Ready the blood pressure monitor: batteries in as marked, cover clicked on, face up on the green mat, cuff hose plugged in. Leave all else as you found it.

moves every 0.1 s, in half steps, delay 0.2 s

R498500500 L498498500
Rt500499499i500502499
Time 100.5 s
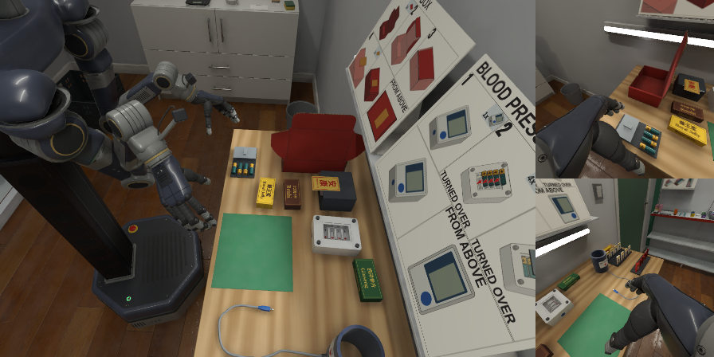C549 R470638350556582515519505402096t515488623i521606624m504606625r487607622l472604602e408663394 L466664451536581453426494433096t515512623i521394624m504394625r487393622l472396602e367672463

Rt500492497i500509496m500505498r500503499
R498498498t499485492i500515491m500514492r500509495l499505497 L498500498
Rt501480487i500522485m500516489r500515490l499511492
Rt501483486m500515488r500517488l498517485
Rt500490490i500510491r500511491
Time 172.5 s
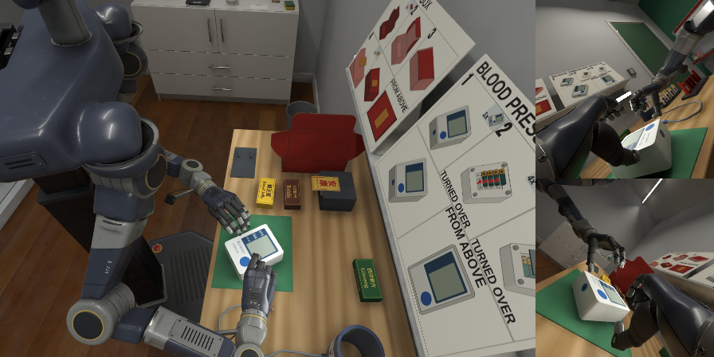C549 R500688327521575562502436577030t516515609i516577608m506544575r490540566l479539560e423654294 L481681356554561442459580545070t515494625i521410626m504409625r488409622l472410609e374663427

R508524469453518470500t500503500i500496500e450500530 L527502492505510505500t500499500i500501500m500500499r500503500
R508530471456520472500t500499500i500498500e449506542 L533504491507512507500t500493500i500502500m500501500
R506532471458520472500t500498500 L533504491509512507500t500499500m500502500
R506534473458518474500t500502500 L531504491507512507500t500495500i500503500
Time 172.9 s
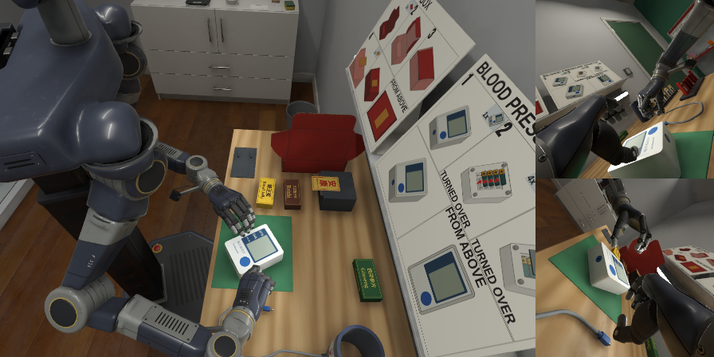C549 R503693318546584529504466594017t517524607i517569608m506544575r490540566l479539560e412652299 L486679354549564441459576550058t515489624i521416625m504416625r488417622l473416609e382667432

R505530479465514479500t500501499i500498499m500500499 L525502492505510505500t500502500i500501500
R502520486473510484500t500504498i501495498m500500498r500500498l500500498 L517502493505506503500
R501510494487506492500t500501500i500499500m501500500r500499500l501500500 L508500497502504502500
R500502498496502499500t500503499i500497499m500500499r500500499l500500499
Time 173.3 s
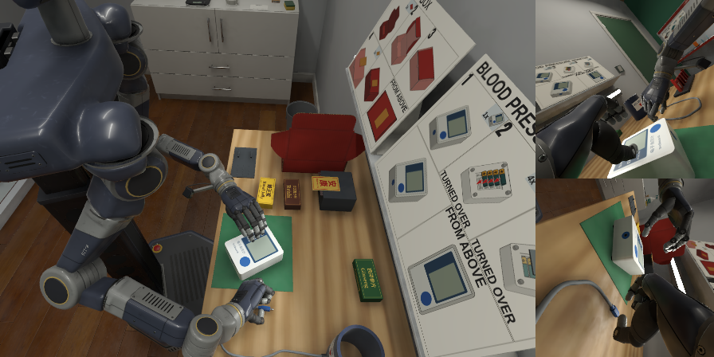C549 R505700311562578498512493599015t517525606i517567607m506544574r490540566l479539560e403654310 L492680352541570441460572557052t515486624i521419626m504418625r488418622l473416609e397671439

R498500500t500500501i499502501m500500501r500500501l500500501 L498498500500500500500
Ri500502501
hold
L498500502
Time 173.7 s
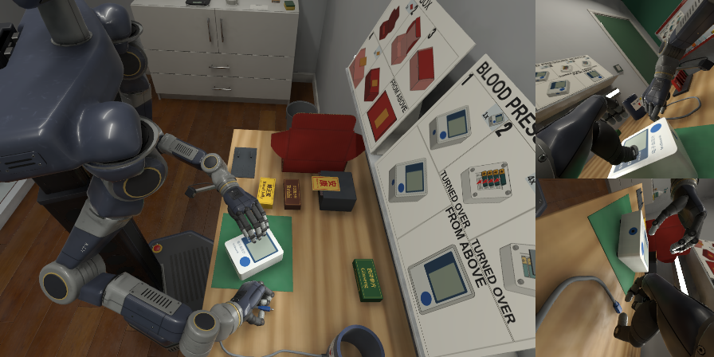C549 R505701310564577494514497599012t517527606i517566607m506543573r490540565l478539559e401654312 L493681352540571441460571558054t515488624i521419626m504418625r488418622l473416609e401672440

hold
hold
R498500502
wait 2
R498510502500502498500
R500520502
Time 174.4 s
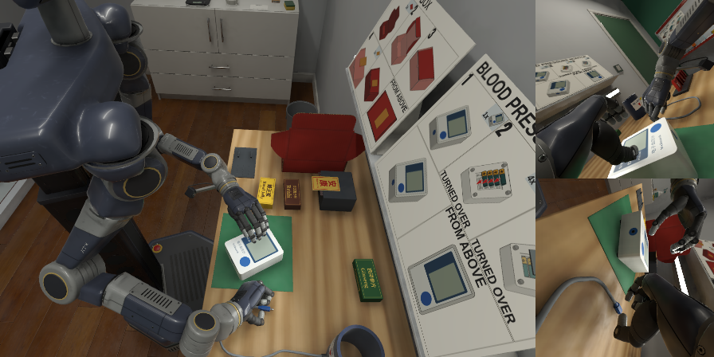C549 R505701310564577494514497599014t517527606i518567608m506543574r490540566l478539560e401654312 L493681352540571441460571558054t515488624i521419626m504418625r488418622l473416609e401672440

R500520500500502500500
R498516500
R498510500
hold
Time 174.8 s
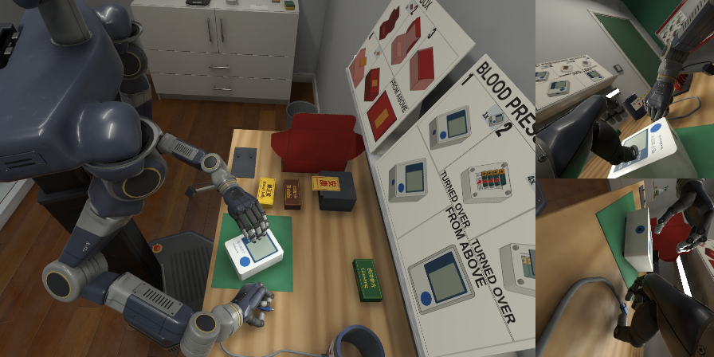C549 R505705310564577493515496599014t517527606i518567608m506543574r490540566l478539560e401655314 L493681352540571441460571558054t515488624i521419626m504418625r488418622l473416609e401672440

Rt501500501
hold
Rt501504501i500496500
Ri500495500
Rt502504500
Ri501495500
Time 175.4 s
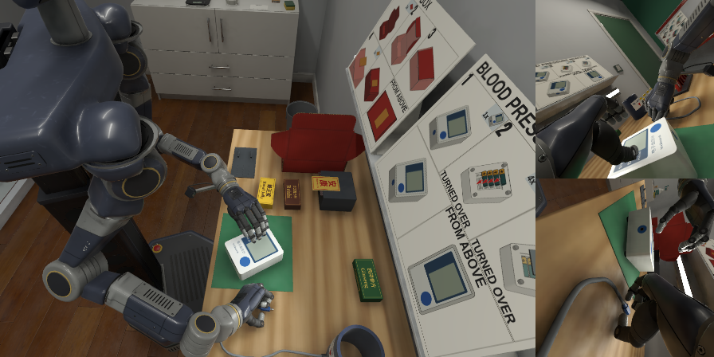C549 R505706310564576493515496599013t516527606i517567608m506543574r490540566l478539560e401655314 L493681352540570441460571558054t515488624i521419626m504418625r488418622l473416609e401672440

Ri501495500
Rt501502500i501495500
Rt501503500i501495500
Rt500503500i500495500
